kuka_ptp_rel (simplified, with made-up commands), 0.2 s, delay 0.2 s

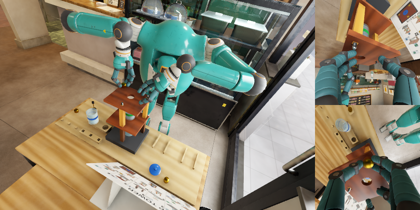R joints 95 65 -61 121 102 -96 -66, 378 -152 333, 0 0 -100, -82 58 0, 18, tips 0 -18 146, 12 17 147, -12 17 147. L joints 88 53 -60 118 -97 58 104, 434 -38 334, 20 -62 -76, 95 31 0, 51, tips 0 34 145, 12 -34 146, -12 -33 147. Torso joints 469. Base. Camera 923 95 751, -74 -9 -67, -25 96 15

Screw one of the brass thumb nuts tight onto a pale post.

R: PTP_REL {A1 0.82, A2 0.31, A3 -1.11, A4 0.23, A5 0.10, A6 0.66, A7 23.57}
R: GRIP(2.9)
L: PTP_REL {A1 -0.05, A2 0.00, A3 -0.01, A4 -0.01, A5 -0.01, A6 -0.02, A7 -0.02}
L: GRIP(52.0)
